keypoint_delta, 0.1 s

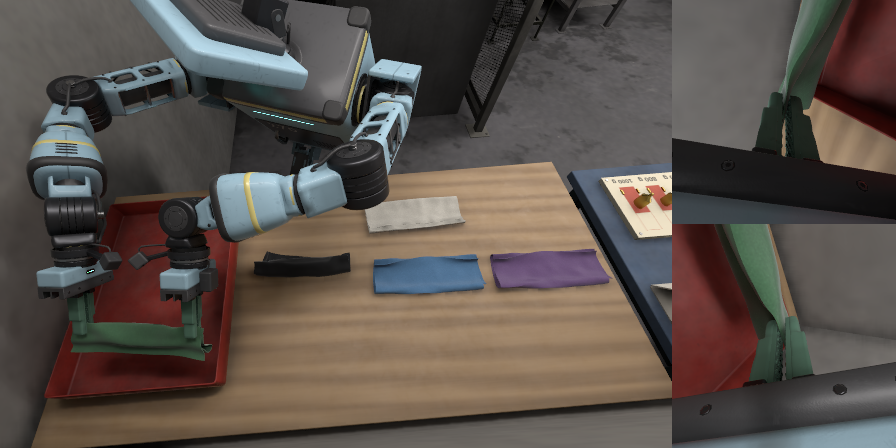R -498 595 137, -3 61 -79, -3 -79 -61, 5. L -287 593 130, -4 61 -80, 3 80 60, 5. Base. Camera 1597, -3 86 51, 100 4 0

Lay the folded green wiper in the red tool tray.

R462504471515493493517500500 L463503488513495496515502501 B500500500
